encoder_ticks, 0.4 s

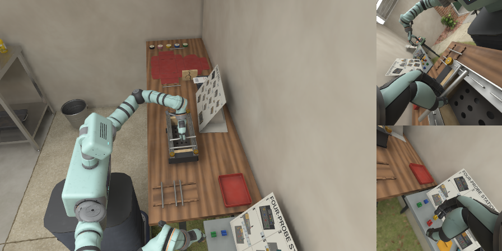R joints 90 108 -62 115 121 -71 37, 489 -353 1050, 0 0 -100, 96 28 0, 33, tips 13 17 105, 20 62 105, 5 62 106. L joints 86 79 -55 99 149 -86 -27, 511 217 1013, 9 0 -100, 0 100 0, 5, tips 13 -30 104, 18 -47 105, 4 -48 105. Torso joints 173. Base. Camera 430 -666 2026, 9 69 -72, 99 -13 0
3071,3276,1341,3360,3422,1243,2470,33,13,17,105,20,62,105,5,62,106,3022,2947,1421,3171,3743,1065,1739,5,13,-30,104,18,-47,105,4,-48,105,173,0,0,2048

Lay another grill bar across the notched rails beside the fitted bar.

3070,3275,1340,3360,3421,1245,2470,32,13,17,104,20,62,105,5,61,105,3014,2964,1404,3203,3704,1128,1728,0,14,-38,101,17,-42,103,4,-46,104,174,0,0,2048
